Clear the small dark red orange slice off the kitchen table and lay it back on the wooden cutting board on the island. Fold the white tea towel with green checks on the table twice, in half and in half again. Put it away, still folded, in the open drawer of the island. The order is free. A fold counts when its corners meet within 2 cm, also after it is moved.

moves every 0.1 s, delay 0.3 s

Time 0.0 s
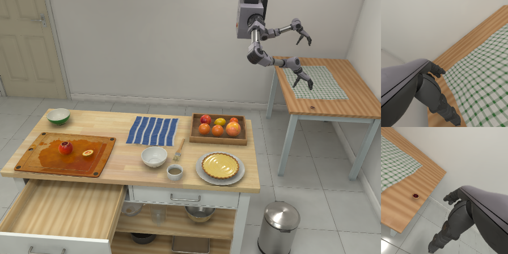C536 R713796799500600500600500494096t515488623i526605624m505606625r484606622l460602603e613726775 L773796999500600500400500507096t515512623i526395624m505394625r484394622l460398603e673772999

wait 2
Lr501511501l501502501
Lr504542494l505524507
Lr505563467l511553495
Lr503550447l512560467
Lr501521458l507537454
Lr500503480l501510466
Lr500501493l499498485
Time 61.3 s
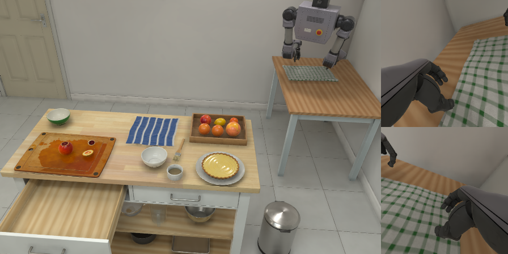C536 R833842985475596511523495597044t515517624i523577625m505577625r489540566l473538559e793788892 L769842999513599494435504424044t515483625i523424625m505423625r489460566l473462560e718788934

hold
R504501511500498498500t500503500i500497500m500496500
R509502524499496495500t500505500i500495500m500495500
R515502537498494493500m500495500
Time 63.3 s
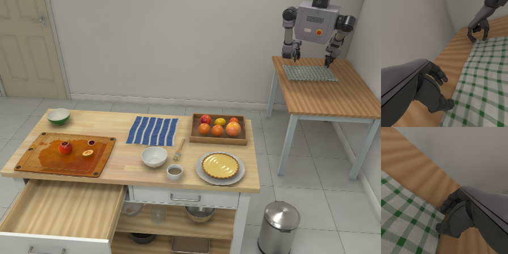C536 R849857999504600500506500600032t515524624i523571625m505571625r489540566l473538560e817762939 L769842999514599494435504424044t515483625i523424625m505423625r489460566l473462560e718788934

Rt500505500i500496500m500496500
Rt500504500i500496500m500496500
Rt500504500i500496500m500496500
Rt500504500i500496500m500496500
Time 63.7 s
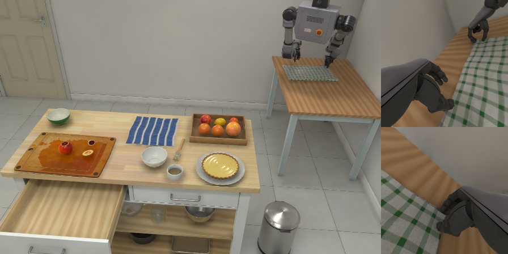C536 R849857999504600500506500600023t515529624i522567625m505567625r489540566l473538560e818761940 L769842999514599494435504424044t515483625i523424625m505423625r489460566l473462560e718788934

Rt500504500i500496500m500496500
Rt500504500i500496500m500496500
Rt500505500i500495500m500496500
Rt500505500i500495500m500495500
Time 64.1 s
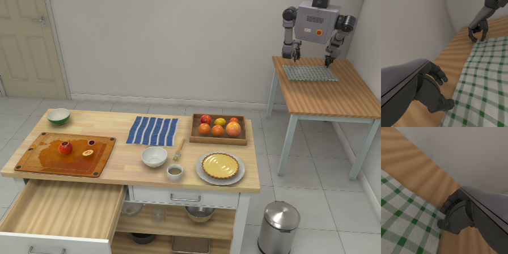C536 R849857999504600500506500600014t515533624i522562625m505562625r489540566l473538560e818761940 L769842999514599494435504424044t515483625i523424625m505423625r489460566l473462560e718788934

Rt500505500i500495500m500495500
Rt500505500i500495500m500495500
Rt500506500i500495500m500495500
Rt500506500i499494500m500495500
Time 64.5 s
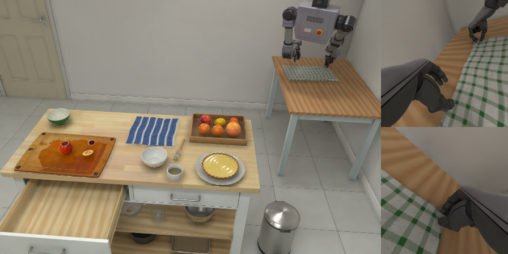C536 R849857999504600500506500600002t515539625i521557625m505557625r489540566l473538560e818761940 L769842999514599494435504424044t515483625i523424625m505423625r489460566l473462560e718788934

Rt500507499i499493499m500494500
R500500501502500500500t500504498m500495499
R501500502505500500500t501513496i499492497m500495497r500500499l500500499
R501500503506500500500t501521494i499491497m500493496r500500497l500500497
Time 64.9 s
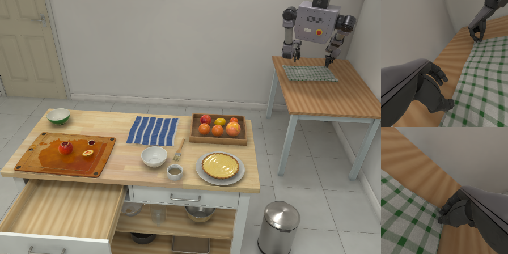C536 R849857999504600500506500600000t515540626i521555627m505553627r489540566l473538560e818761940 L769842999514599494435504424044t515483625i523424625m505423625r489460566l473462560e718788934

R501499504506500499500t502525492i499490496m500492495
R501499504507501499500r500500497l500500497
R501500503507501499500m500492496r500500497l500500498
R501500502505500500500r500500497l500500498
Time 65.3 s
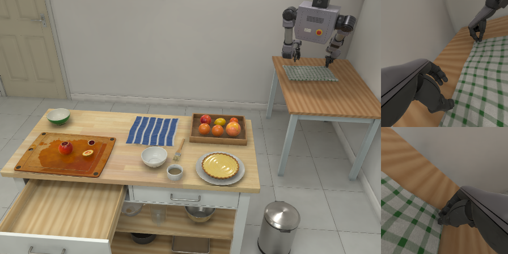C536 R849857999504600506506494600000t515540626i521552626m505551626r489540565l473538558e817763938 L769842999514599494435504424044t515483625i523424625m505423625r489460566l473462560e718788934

R501499502502500500500r500500497l500500498
Rr500500497l500500498
R500500500l500501498
Rr500501497l500501498
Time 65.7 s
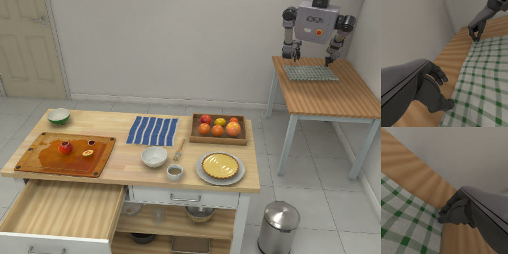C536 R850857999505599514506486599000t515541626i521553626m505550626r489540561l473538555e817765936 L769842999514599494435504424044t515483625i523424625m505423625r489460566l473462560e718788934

Rl500501498
hold
Rr500502499l500501499
R499498499498500502500t503527490i499486495m500490495
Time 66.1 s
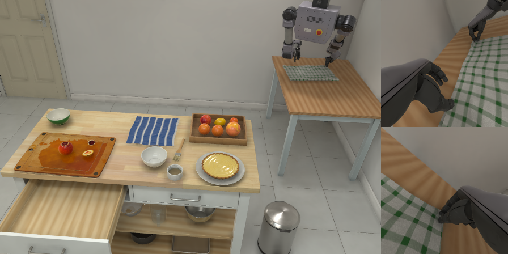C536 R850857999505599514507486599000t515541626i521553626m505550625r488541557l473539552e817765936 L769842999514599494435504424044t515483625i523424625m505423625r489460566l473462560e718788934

R498494496495500504500t503528489i499485494m500490494l500501499
R496488492492501507500t503528489
R494484488488502510500
R494482486486503512500
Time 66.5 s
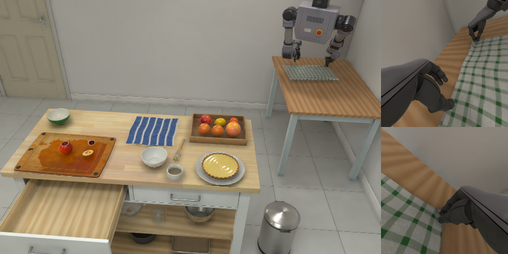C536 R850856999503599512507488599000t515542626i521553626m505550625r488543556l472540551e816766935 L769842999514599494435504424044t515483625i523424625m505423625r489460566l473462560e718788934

R494482486485503512500m500489494
R494481485485503512500
R494481485485503512500
R495482486485503512500
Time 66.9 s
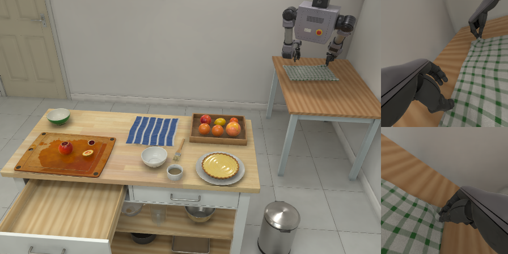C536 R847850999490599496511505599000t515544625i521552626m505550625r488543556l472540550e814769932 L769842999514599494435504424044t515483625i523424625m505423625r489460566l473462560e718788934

R495482486485502513500
R494481486484502513500
R494482486485503513500
R493482486485503513500
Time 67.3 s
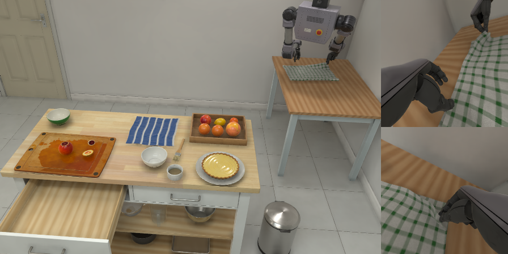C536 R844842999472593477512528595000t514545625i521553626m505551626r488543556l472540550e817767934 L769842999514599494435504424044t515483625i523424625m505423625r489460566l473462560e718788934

R493483485485502513500
R494482485484502512500
R494483485484503512500
R494483485485503513500
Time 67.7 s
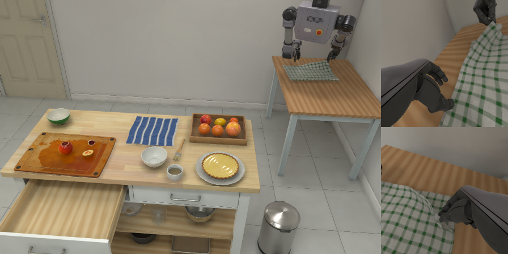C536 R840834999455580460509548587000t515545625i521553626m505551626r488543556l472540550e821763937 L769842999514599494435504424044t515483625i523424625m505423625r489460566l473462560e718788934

R494484484486502513500
R494485486487502511500
R495487489488502509500
R496492492492501506500
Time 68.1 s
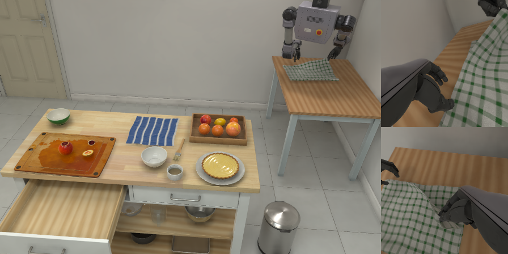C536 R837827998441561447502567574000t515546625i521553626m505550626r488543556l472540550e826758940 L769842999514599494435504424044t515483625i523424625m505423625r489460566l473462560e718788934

R499496496
R499499499499500501500
hold
hold
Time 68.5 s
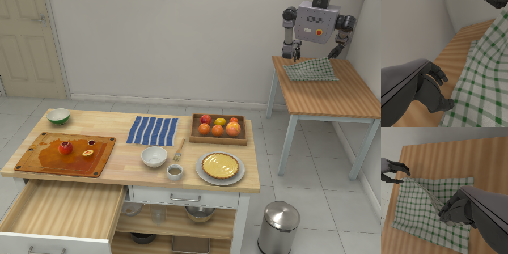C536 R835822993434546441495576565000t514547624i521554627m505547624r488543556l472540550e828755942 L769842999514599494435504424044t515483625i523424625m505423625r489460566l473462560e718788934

R500500500
hold
hold
hold
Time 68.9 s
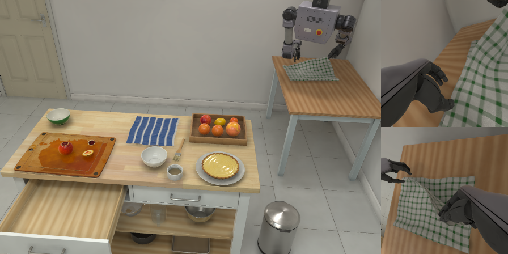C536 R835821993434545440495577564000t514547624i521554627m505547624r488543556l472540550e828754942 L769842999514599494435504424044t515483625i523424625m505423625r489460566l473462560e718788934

hold
hold
hold
hold
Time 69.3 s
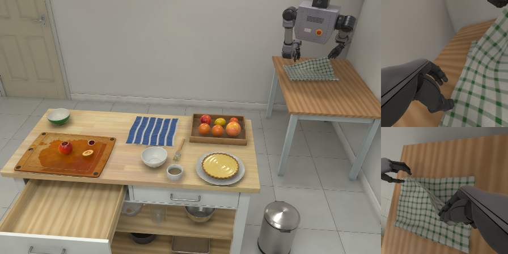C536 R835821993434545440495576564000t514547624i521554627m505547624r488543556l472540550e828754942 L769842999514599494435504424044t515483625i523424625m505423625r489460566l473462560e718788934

hold
hold
hold
hold
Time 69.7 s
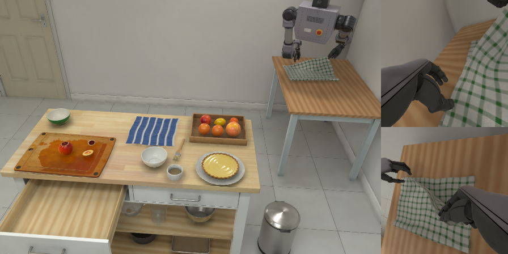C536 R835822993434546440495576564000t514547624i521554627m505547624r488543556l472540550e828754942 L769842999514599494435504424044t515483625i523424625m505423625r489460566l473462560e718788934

hold
hold
R503502506504499497500
R505505512509498494500
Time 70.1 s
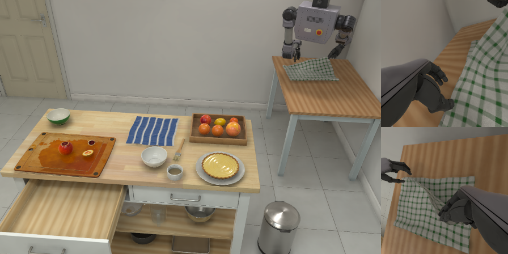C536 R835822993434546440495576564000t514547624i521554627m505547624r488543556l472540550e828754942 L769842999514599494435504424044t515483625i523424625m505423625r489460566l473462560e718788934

R507506517513497491500
R507508518515497489500
R508509519516497488500
R508510520516497488500
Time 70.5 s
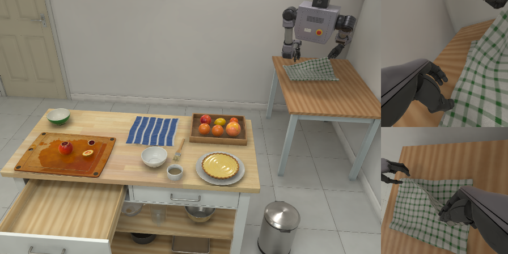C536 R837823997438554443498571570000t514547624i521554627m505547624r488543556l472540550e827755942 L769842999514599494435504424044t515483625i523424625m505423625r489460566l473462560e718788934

R509509520516497489500
R508508520516497489500
R508509519516497489500
R507509518515497489500
